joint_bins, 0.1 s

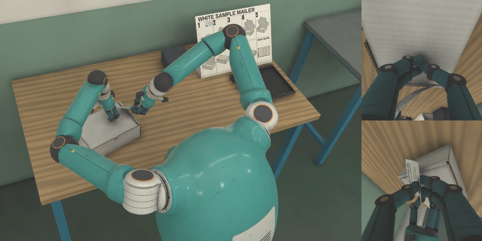R joints 121 53 -104 119 -112 53 129, 492 -39 943, 45 20 -87, -83 47 -32, 0, tips 0 -10 145, 12 2 146, -12 2 146. L joints 84 37 -53 81 -101 90 59, 544 47 897, 1 -21 -98, 100 4 0, 0, tips 0 5 143, 12 -3 145, -12 -6 146. Torso joints 452. Base. Camera -416 582 2123, 48 -46 -75, -61 -78 10

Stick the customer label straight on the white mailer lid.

128 128 128 128 129 128 128 0 128 128 128 128 128 128 128 128 128 128 128 128 128 128 128 128 0 128 128 128 128 128 128 128 128 128 128 128 128 128
